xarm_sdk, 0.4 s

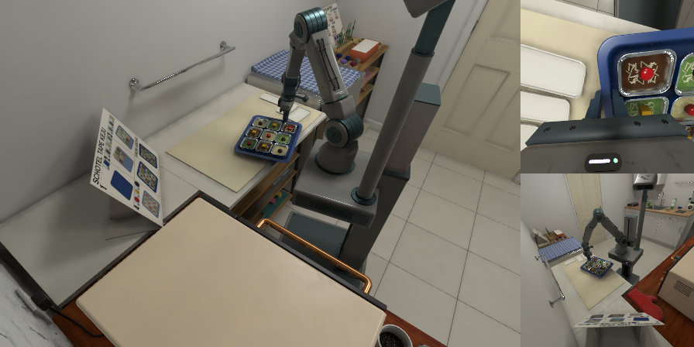R 364 -283 35, 1 1 -100, -7 100 1, 19. Base. Camera 26 967 872, 25 -68 -69, -93 -38 3
arm.set_servo_cartesian([364.1, -283.1, 35.4, 179.5, 0.4, -175.7])
arm.set_gripper_position(146)
base.move(0.0, 0.0, 0.0)

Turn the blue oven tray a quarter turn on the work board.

arm.set_servo_cartesian([308.1, -258.3, 34.3, 179.6, 0.0, -191.4])
arm.set_gripper_position(2)
base.move(-0.1, 0.0, 0.0)
